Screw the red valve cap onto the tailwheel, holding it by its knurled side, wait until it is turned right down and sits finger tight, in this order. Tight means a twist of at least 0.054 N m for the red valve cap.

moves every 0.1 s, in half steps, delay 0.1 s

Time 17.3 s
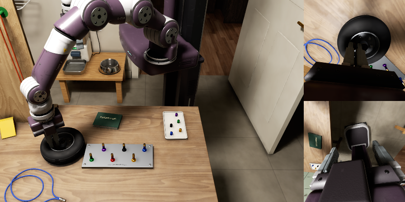C540 R425631495500600501463499593094e458534540 L417674396500600500585500553009e457571430

L501500503500496500500
L501498503500478500500
L501498503500456500500
L501496503500430500500
L501498503498408499500
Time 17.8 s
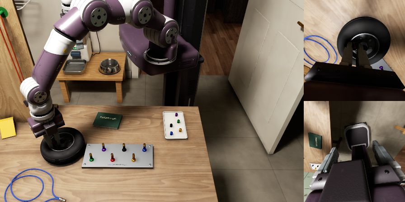C540 R425631495500600501463499593094e458534540 L417675396500600500576500565015e457572430

L501498503498396499500
L501498503498396499500
L501496503500396500500
L501496503500398500500
L502498501498416499500
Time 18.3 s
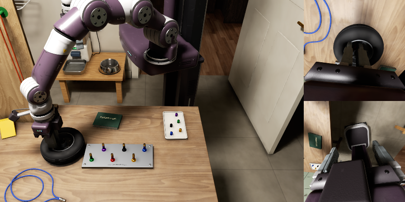C540 R425631495500600501463499593094e458534540 L417675396500600500497500600015e457572430

L501498503498440499500
L501498503500468500500
L501496503500488500500
hold
hold
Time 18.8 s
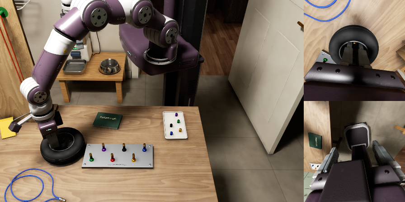C540 R425631495500600501463499593094e458534540 L417675396500600500452500588015e457572430

L501498503500502500492
hold
hold
hold
L501498503499502502497
L501498503499520502500
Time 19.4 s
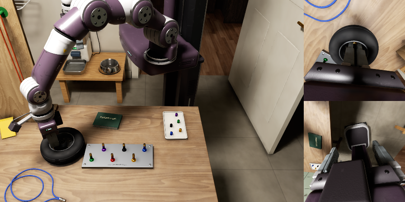C540 R425631495500600501463499593094e458534540 L417675396500600500453500588009e457572430

L501500503500544500500
L501500503500572500500
L501500503500592500500
L501500503500602500500
L501500503500604500500
